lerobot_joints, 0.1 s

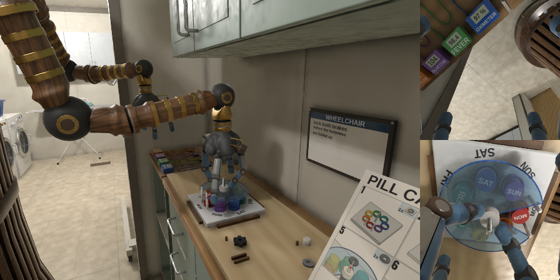R joints -38 11 41 91 -8 -99 -141, 611 -203 104, 1 0 -100, -74 67 -1, 28, tips 0 -24 178, 116 0 177, 0 24 178, -116 0 177. L joints 82 50 -113 119 45 -93 135, 483 293 200, 0 0 -100, 0 -100 0, 195, tips 0 110 179, 110 0 179, 0 -110 179, -110 0 179. Torso joints 714. Base. Camera 242 -894 457, 41 88 -25, 90 -43 -3
{"right_j1.pos": -38.3, "right_j2.pos": 11.5, "right_j3.pos": 40.6, "right_j4.pos": 90.9, "right_j5.pos": -7.6, "right_j6.pos": -98.9, "right_j7.pos": -140.8, "right_grip.pos": 15, "right_thumb_x.pos": 0.0, "right_thumb_y.pos": -24.3, "right_thumb_z.pos": 178.1, "right_index_x.pos": 116.4, "right_index_y.pos": 0.0, "right_index_z.pos": 177.2, "right_middle_x.pos": -0.3, "right_middle_y.pos": 23.7, "right_middle_z.pos": 178.1, "right_ring_x.pos": -115.5, "right_ring_y.pos": 0.0, "right_ring_z.pos": 177.0, "left_j1.pos": 81.7, "left_j2.pos": 49.6, "left_j3.pos": -113.0, "left_j4.pos": 119.4, "left_j5.pos": 44.5, "left_j6.pos": -93.4, "left_j7.pos": 134.8, "left_grip.pos": 100, "left_thumb_x.pos": 0.0, "left_thumb_y.pos": 109.7, "left_thumb_z.pos": 178.8, "left_index_x.pos": 109.8, "left_index_y.pos": 0.0, "left_index_z.pos": 178.8, "left_middle_x.pos": 0.0, "left_middle_y.pos": -109.8, "left_middle_z.pos": 178.8, "left_ring_x.pos": -109.8, "left_ring_y.pos": 0.0, "left_ring_z.pos": 178.8, "t1.pos": 713.9, "forward.pos": 0.0, "left.pos": 0.0, "turn_left.pos": 0.0}

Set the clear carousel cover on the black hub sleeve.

{"right_j1.pos": -37.2, "right_j2.pos": 10.9, "right_j3.pos": 41.0, "right_j4.pos": 94.3, "right_j5.pos": -7.5, "right_j6.pos": -101.8, "right_j7.pos": -140.2, "right_grip.pos": 15, "right_thumb_x.pos": 0.0, "right_thumb_y.pos": -25.3, "right_thumb_z.pos": 178.1, "right_index_x.pos": 120.4, "right_index_y.pos": 0.0, "right_index_z.pos": 175.2, "right_middle_x.pos": -0.3, "right_middle_y.pos": 24.7, "right_middle_z.pos": 178.1, "right_ring_x.pos": -119.5, "right_ring_y.pos": 0.0, "right_ring_z.pos": 175.0, "left_j1.pos": 81.7, "left_j2.pos": 49.6, "left_j3.pos": -113.0, "left_j4.pos": 119.5, "left_j5.pos": 44.5, "left_j6.pos": -93.4, "left_j7.pos": 134.8, "left_grip.pos": 100, "left_thumb_x.pos": 0.0, "left_thumb_y.pos": 109.7, "left_thumb_z.pos": 178.8, "left_index_x.pos": 109.8, "left_index_y.pos": 0.0, "left_index_z.pos": 178.8, "left_middle_x.pos": 0.0, "left_middle_y.pos": -109.8, "left_middle_z.pos": 178.8, "left_ring_x.pos": -109.8, "left_ring_y.pos": 0.0, "left_ring_z.pos": 178.8, "t1.pos": 713.9, "forward.pos": -0.1, "left.pos": -0.1, "turn_left.pos": 0.0}
